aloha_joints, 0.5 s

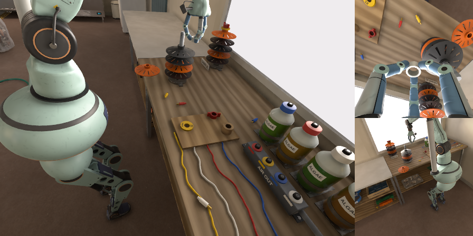R joints -3 19 90 -1 64 -68, 504 20 1079, 0 -1 -100, 32 95 -1, 26, tips 0 -20 146, 16 10 145, -21 12 146. Torso joints 283. Base. Camera 6 -614 1324, 44 60 -67, 85 -51 10
[-0.047, 0.331, 1.564, -0.020, 1.115, -1.184, 0.18, 0.000, -0.020, 0.146, 0.016, 0.010, 0.145, -0.021, 0.012, 0.146, 0.283, 0.000, 0.000, 0.000]

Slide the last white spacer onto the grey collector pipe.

[-0.250, 0.396, 1.411, -0.034, 1.205, -1.045, 0.08, 0.000, -0.008, 0.141, 0.004, 0.005, 0.141, -0.004, 0.000, 0.138, 0.283, 0.000, 0.000, 0.000]
